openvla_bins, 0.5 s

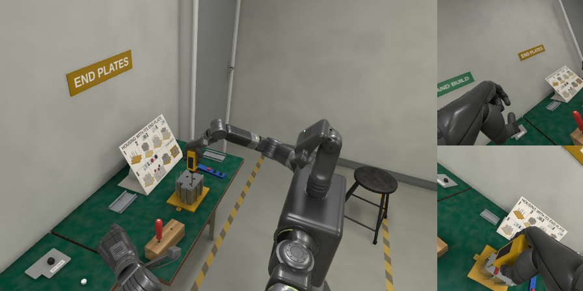R -123 77 1442, -10 86 49, -92 -27 27, 35, tips 15 22 124, 20 72 125, 4 73 126, -13 67 122, -28 68 109. L -263 263 838, -28 28 92, 55 83 -9, 7, tips 18 -31 106, 18 -63 108, 6 -44 74, -10 -40 66, -21 -39 60. Base. Camera 1138, 7 -84 -54

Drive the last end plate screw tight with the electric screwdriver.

128 135 134 131 130 129 53 128 128 128 128 128 128 128 128 128 128 128 128 128 128 128 128 128 128 128 128 128 19 128 128 128 128 128 128 128 128 128 128 128 128 128 128 128 128 128 128
